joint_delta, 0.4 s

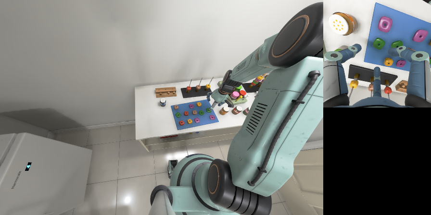R joints 18 33 114 3 29 -109, 428 -143 82, 0 0 -100, 4 100 0, 66, tips 0 -49 147, 31 18 138, -32 19 139. Torso joints 317. Base. Camera 34 211 731, 49 0 -87, 1 -100 0

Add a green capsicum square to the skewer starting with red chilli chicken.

R500546507505449456483t500518486i498499496m504498496
